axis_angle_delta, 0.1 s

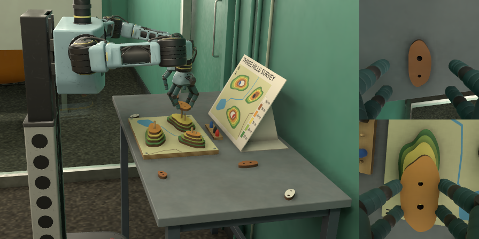R 428 26 931, 0 0 -100, -95 -31 0, 39, tips 19 -26 130, 19 29 131, -19 28 131, -19 -27 131. L 452 462 877, 0 -1 -100, -100 7 0, 68, tips 19 42 131, 19 -42 131, -19 -42 131, -19 42 131. Base. Camera 163 -1782 1521, 13 93 -34, 99 -13 3

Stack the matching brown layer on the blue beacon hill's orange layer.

right position: 0.1 -0.1 -0.1; rotation: 0.32 0.65 0.69 0.7; gripper: 2.4; thumb: 0.0 2.6 -1.0; index: 0.0 -4.2 -2.2; middle: 0.0 -4.1 -2.1; ring: 0.0 4.0 -2.0
left position: 0.0 0.0 0.0; gripper: 5.3; thumb: 0.0 -0.6 0.0; index: 0.0 1.0 0.0; middle: 0.0 1.0 0.0; ring: 0.0 -0.5 0.0
base: 0.0 0.0 0.0
